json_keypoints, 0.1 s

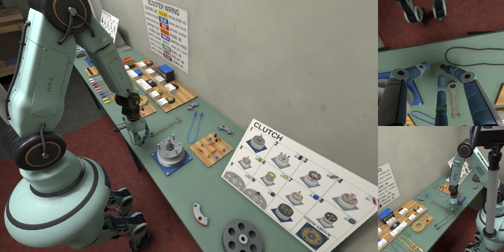R 292 75 46, 0 0 -100, 63 78 0, 27, tips 0 -34 149, 14 9 150, -11 8 149. Base. Camera 145 -526 736, 41 55 -73, 79 -62 -2
{"arm": {"points": [292.1, 75.1, 166.3, 277.1, 56.8, 46.4, 306.7, 93.2, 46.3], "thumb": [0.0, -33.9, 148.6], "index": [14.4, 8.7, 150.4], "middle": [-11.0, 8.3, 148.8]}, "base": [0.0, 0.0, 0.000]}

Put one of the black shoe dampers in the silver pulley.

{"arm": {"points": [292.1, 75.0, 166.3, 246.1, 18.6, 46.4, 337.7, 131.1, 46.2], "thumb": [0.0, -79.9, 147.6], "index": [67.4, 38.7, 148.4], "middle": [-65.9, 38.3, 148.8]}, "base": [-0.2, 0.0, 0.000]}
